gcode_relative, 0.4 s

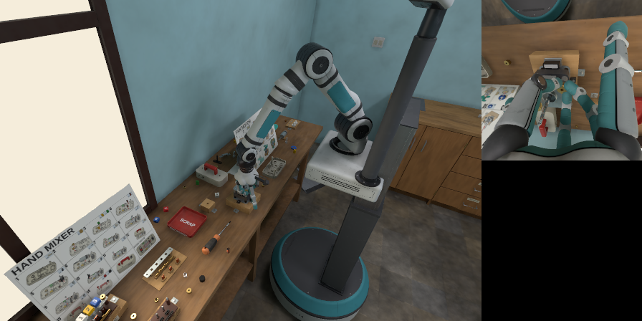R 397 286 121, 4 -13 -99, 83 55 -4, 11, tips 0 -12 146, 99 -32 141, 13 1 143, 1 15 145, -95 -31 143. Base. Camera -20 1062 958, 40 -69 -60, -86 -51 2

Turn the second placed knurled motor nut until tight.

G91 G1 X0.0 Y0.0 Z0.0 A0.0 B0.0 C0.0 S14.2
M100 (thumb) -2.0 -22.3 13.1
M100 (index) -2.6 0.7 1.8
M100 (middle) 18.3 8.7 9.6
M100 (ring) -6.1 24.3 13.1
M100 (base) 0.2 0.0 -0.1
